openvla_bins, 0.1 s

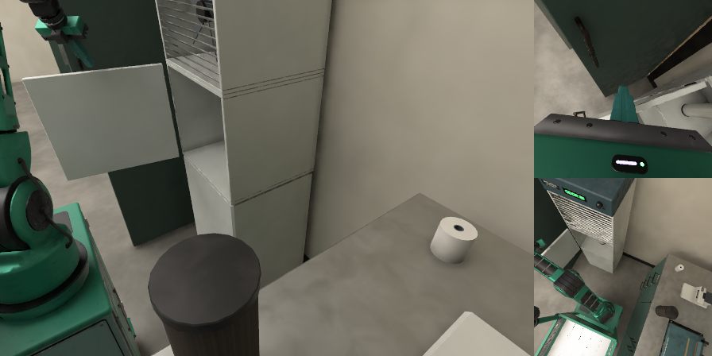R -620 -403 1069, 4 38 92, 100 -3 -3, 0. Camera 1319, 0 -82 -57

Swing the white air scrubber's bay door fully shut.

120 138 135 121 121 126 0
